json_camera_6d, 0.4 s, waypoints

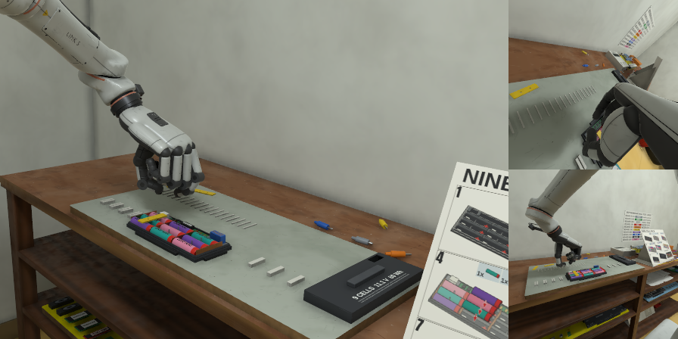R -181 57 1124, -5 96 26, 95 12 -27, 11, tips 24 44 154, 24 90 157, 9 62 105, -14 57 94, -30 55 84. Base. Camera 437, 5 -96 -28
{"arm": {"position": [-0.181, 0.057, 1.124], "rotation": [0.294, -0.233, 0.927, 0.954, 0.122, -0.272], "gripper": 0.011, "thumb": [0.024, 0.044, 0.154], "index": [0.024, 0.090, 0.157], "middle": [0.009, 0.062, 0.105], "ring": [-0.014, 0.057, 0.094], "little": [-0.030, 0.055, 0.084]}, "base": [0.000, 0.000, 0.000]}

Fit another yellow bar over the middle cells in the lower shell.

{"arm": {"position": [-0.154, 0.038, 1.197], "rotation": [-0.279, -0.273, 0.921, 0.959, -0.037, 0.280], "gripper": 0.011, "thumb": [0.024, 0.043, 0.154], "index": [0.024, 0.090, 0.157], "middle": [0.009, 0.062, 0.105], "ring": [-0.014, 0.057, 0.094], "little": [-0.030, 0.055, 0.084]}, "base": [0.000, 0.000, 0.000]}
